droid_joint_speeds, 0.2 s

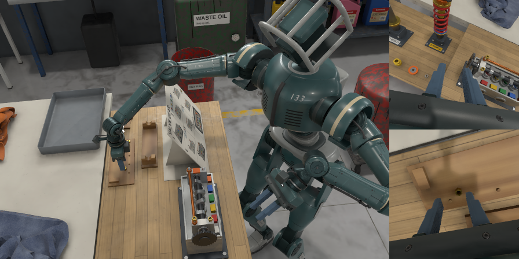R joints 87 42 -120 49 -69 66 37, 567 -429 58, -1 0 -100, -56 -83 0, 40. L joints 56 69 -38 134 -116 73 39, 464 228 333, 72 -26 -64, -34 -94 0, 29. Torso joints 432. Base. Camera 968 645 1257, -43 -59 -68, -78 63 -5

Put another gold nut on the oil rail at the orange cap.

[-0.06, 0.00, 0.01, -0.02, 0.00, -0.04, -0.07, 0.64, 0.18, -0.25, -0.08, -0.13, 0.05, 0.26, -0.04, 0.73, 0.000, 0.000, 0.000, 0.00]
